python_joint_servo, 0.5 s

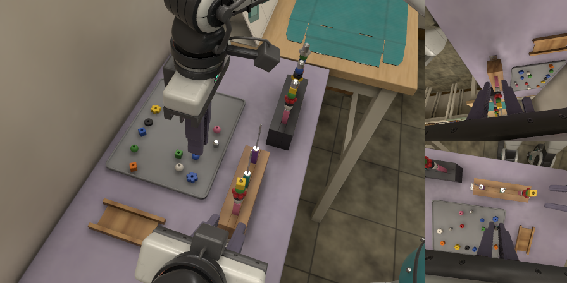R joints 102 43 -95 101 -82 91 -118, 464 -198 127, 1 0 -100, 7 100 0, 12. L joints 108 29 -117 112 -56 27 145, 384 -72 111, -5 -70 -71, 100 -7 -1, 28. Torso joints 303. Base. Camera 355 151 605, 14 -59 -79, -96 -27 3
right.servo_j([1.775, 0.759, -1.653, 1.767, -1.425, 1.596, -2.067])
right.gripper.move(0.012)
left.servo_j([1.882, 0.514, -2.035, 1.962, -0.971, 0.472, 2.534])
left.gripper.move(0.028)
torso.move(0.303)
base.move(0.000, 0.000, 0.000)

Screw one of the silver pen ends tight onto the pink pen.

right.servo_j([1.892, 0.688, -1.543, 1.952, -1.254, 1.691, -1.786])
right.gripper.move(0.000)
left.servo_j([1.882, 0.514, -2.036, 1.962, -0.972, 0.471, 2.535])
